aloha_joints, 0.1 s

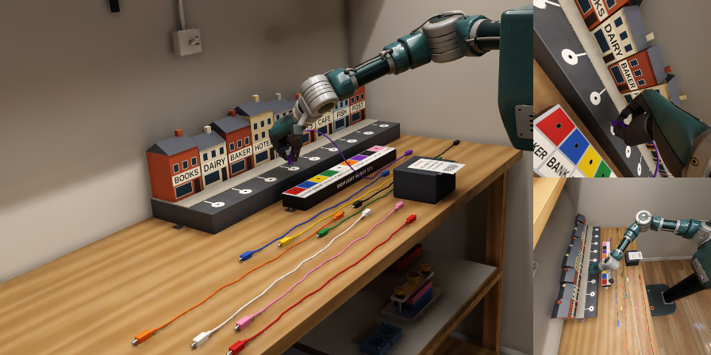R joints 87 26 -107 77 41 -60 53, 713 -113 98, 16 -40 -90, 97 22 7, 0, tips 16 36 124, 16 57 125, 7 45 63, -10 43 55, -22 42 50. Torso joints 696. Base. Camera -221 1047 550, 62 -71 -32, -77 -64 -8
[1.526, 0.446, -1.876, 1.343, 0.713, -1.048, 0.932, 0.01, 0.016, 0.036, 0.124, 0.016, 0.057, 0.125, 0.007, 0.045, 0.063, -0.010, 0.043, 0.055, -0.022, 0.042, 0.050, 0.696, 0.000, 0.000, 0.000]

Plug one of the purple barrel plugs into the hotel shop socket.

[1.533, 0.411, -1.928, 1.283, 0.681, -1.056, 0.819, 0.00, 0.017, 0.051, 0.119, 0.018, 0.042, 0.120, 0.007, 0.045, 0.063, -0.010, 0.044, 0.055, -0.022, 0.042, 0.050, 0.696, 0.000, 0.000, 0.000]
